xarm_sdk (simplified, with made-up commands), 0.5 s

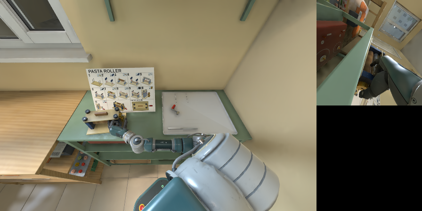R 540 -71 50, 90 -40 -16, 41 91 9, 58, tips 15 -2 125, 14 98 125, 6 43 74, -10 40 66, -21 39 59. Base. Head -39 50. Camera 111 -50 619, 50 -40 -77, -63 -78 0
arm.set_servo_cartesian([540.4, -71.1, 49.8, 150.1, 79.4, 126.1])
arm.set_gripper_position(512)
arm.move_thumb(14.7, -2.1, 124.6)
arm.move_index(13.6, 98.4, 124.9)
arm.move_middle(6.1, 43.1, 74.4)
arm.move_ring(-9.7, 39.9, 66.1)
arm.move_little(-21.4, 39.1, 59.3)
base.move(0.0, 0.0, 0.0)
head.move(-39.0, 50.1)

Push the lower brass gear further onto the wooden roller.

arm.set_servo_cartesian([541.1, -76.8, 52.2, 150.8, 79.4, 126.1])
arm.set_gripper_position(482)
arm.move_thumb(14.8, -2.0, 124.7)
arm.move_index(15.9, 90.1, 126.1)
arm.move_middle(6.1, 44.2, 74.0)
arm.move_ring(-9.8, 40.0, 66.2)
arm.move_little(-21.4, 38.6, 59.7)
base.move(0.0, -0.1, 0.0)
